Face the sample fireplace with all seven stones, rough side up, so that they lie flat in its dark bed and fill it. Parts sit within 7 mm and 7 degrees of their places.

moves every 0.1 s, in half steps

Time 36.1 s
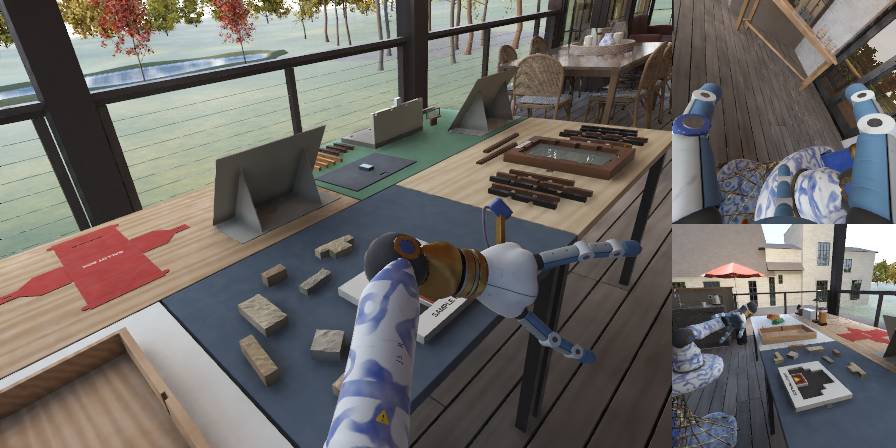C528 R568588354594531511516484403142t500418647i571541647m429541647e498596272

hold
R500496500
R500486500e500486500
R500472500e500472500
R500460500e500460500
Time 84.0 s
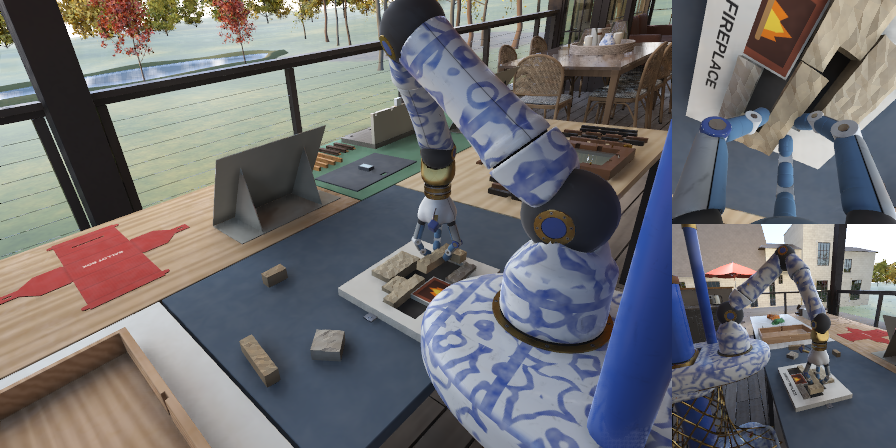C528 R547636461500600499432500574029t500473647i515513644m483512644e526511414

hold
Ri498491498m502493498
hold
R497500500500500497500
R497502500500498493500
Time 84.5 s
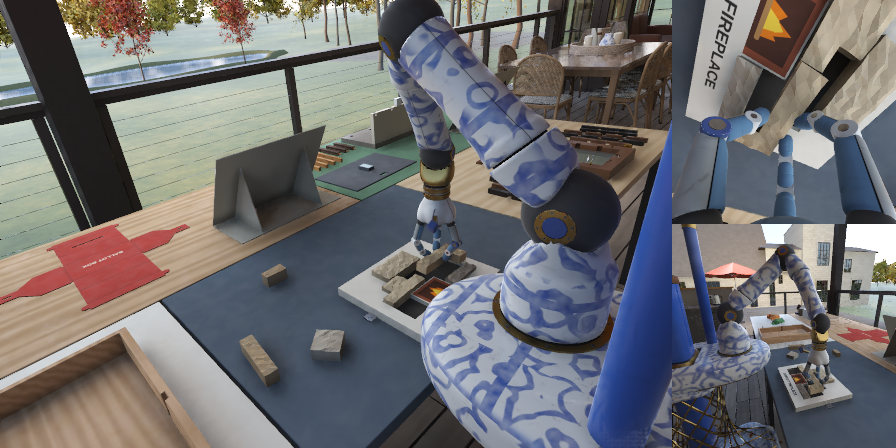C528 R547636461501600500432501574029t500473647i516512644m483512644e526511414

R496502501500498490500
R498504501501500492500
R500506500499500496500
R500508500t500513495m501493499
R500510500
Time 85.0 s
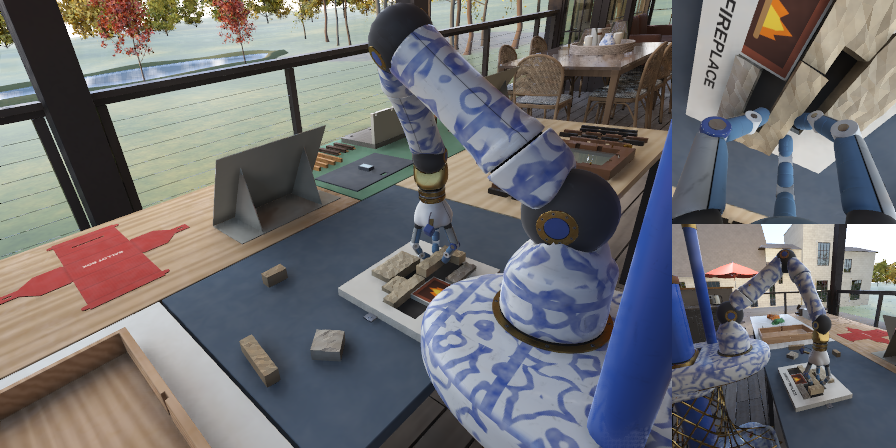C528 R547638461506600499432505573029t500473647i516512645m483512644e522513413

R500510500
R500508500
R500508500
R500510500
R500510500i499490498m500492498
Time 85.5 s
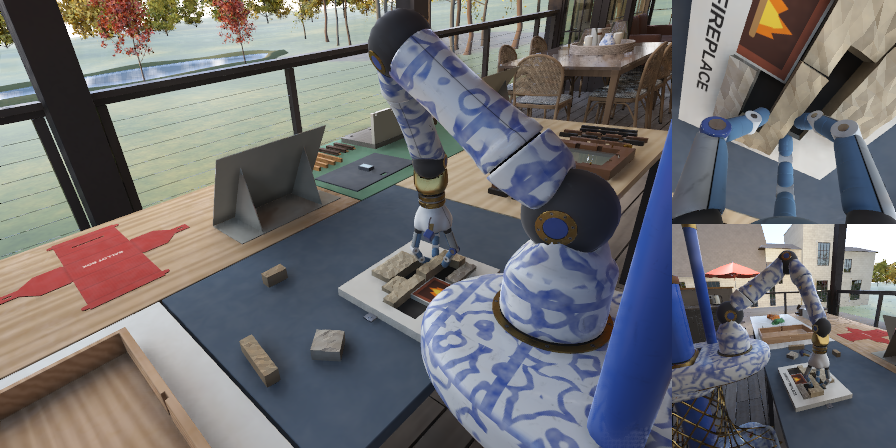C528 R547641461506600499432505573029t500473647i516512645m483512645e522515415

R500510500
R502508499500498500500
hold
R500500500
hold
hold
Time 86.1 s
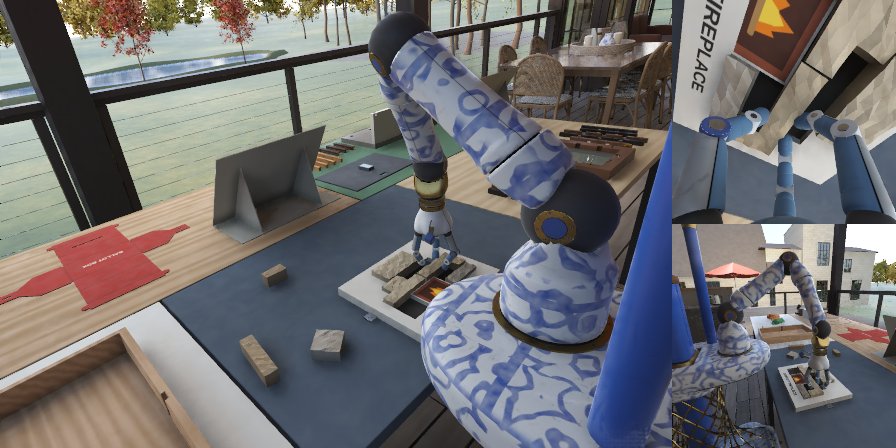C528 R547643461506600499431505573029t500473647i516512645m483512644e522516417

Rt500510496i498495498m501496499
R500500500t500503499i500498500m500498500
Rt500499500i501500500m499500500
R500500500t500499500i502500500m499500500
Rt500499500i502501500m498501500
Rt500498500i503501500m497501500
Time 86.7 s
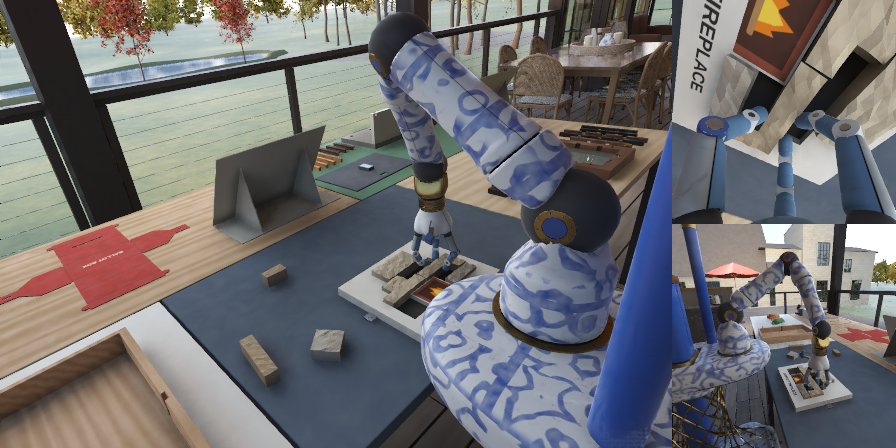C528 R547643461506600499431505573034t500470647i517513645m482513645e522516417

Rt500497499i504502500m496502500
Ri503501500
Rt500500499i504502501m497501501
Rt500501500i505501501m496501501
Ri505501501m496501501
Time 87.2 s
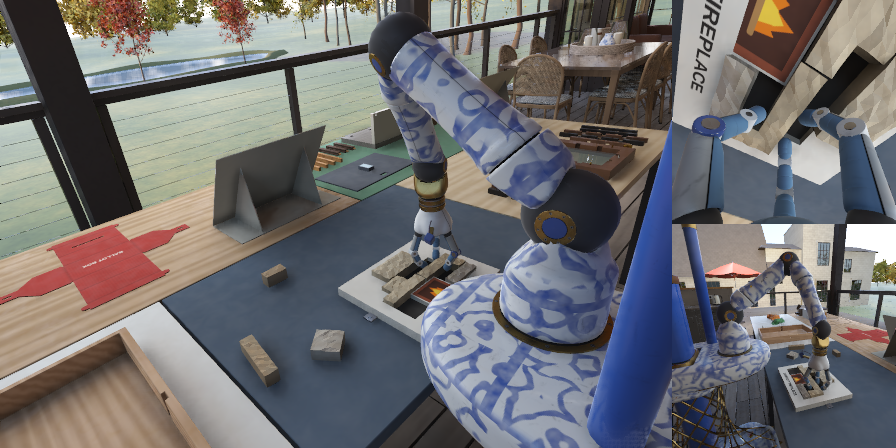C528 R547643461506600499431505573042t500468646i523515646m477515645e522516417

Ri504500501
Ri503500501m498501501
Rm498501501
hold
R500496500t500497500i503502500m495502501
R497476500t500494500i506504500m490504501
R487456499503500500500i506503500m492504500
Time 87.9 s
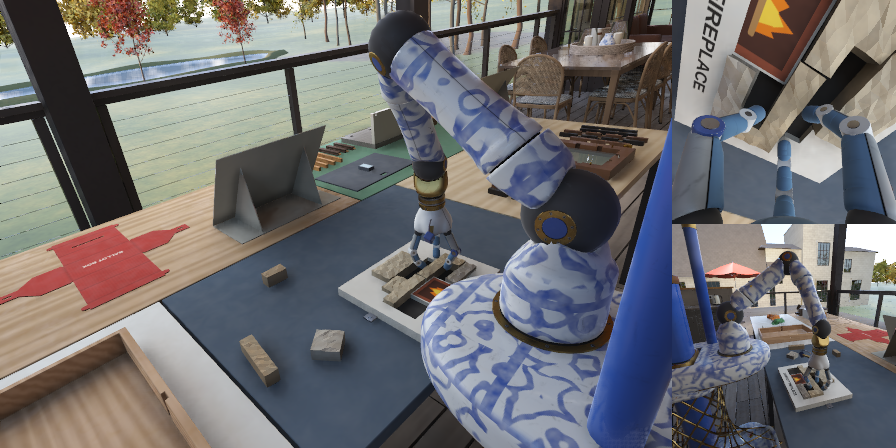C528 R546641461506600499431505573051t500466647i528517647m471517647e522515415

R455454503510500503500m496502500
R419466504516500508500e480474445
R407478505523500511500m501500500e488474449
R408484502528502515500e508468460
R409490503528502519500e527466479
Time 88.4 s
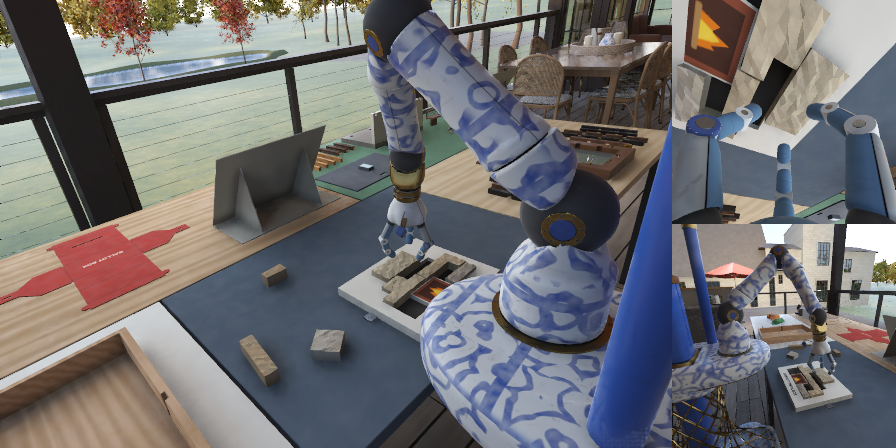C528 R527633462498599516432487572059t500463647i532519647m467519647e520507403

R405492504526500523500e533472494
R400492505518500519500e512488496
R397492507508500514500e485504489
R393496508502500513500e464520484
R390498507499500513500
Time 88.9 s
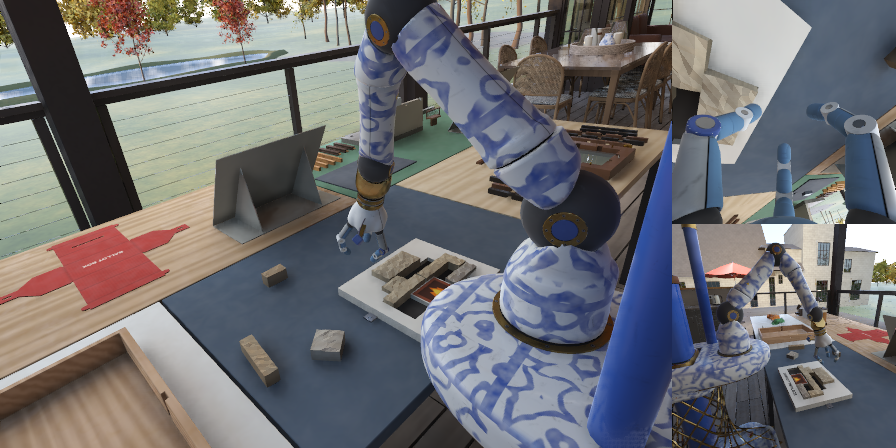C528 R500631464484594529436468570059t500463647i533519647m467519647e519506399

R391498506498500511500
R393498508497500510500
R392500511492500503500
R393502512485500496500
R399504510478500486500
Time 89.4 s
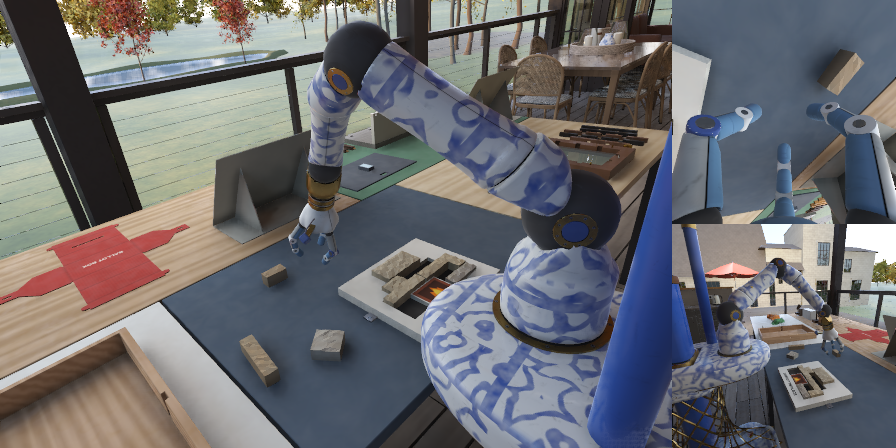C528 R470631466480596522438470572059t500463647i533519647m467519647e503520393

R409506511474502481500
R411508510475502479500
R412512511478502479500
R424518507484500484500
R440522506491500494500
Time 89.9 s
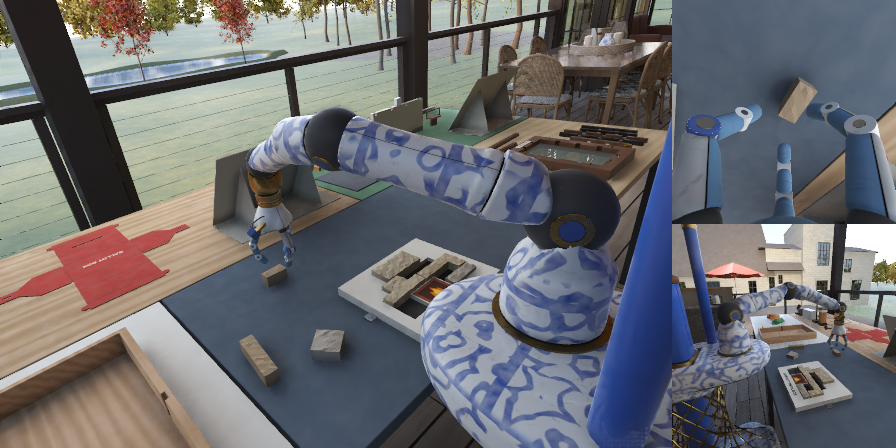C528 R448635468500600502436499577059t500463647i533519647m467519647e494548404

R465516503
R487506502500500503500
hold
hold
hold
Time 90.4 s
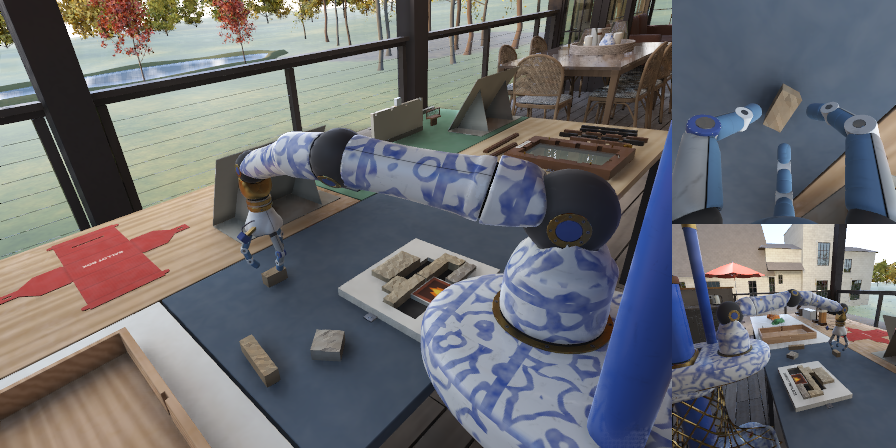C528 R444637468500600500436500577059t500463647i533519647m467519647e495555408

hold
hold
R498498501
hold
R500498500
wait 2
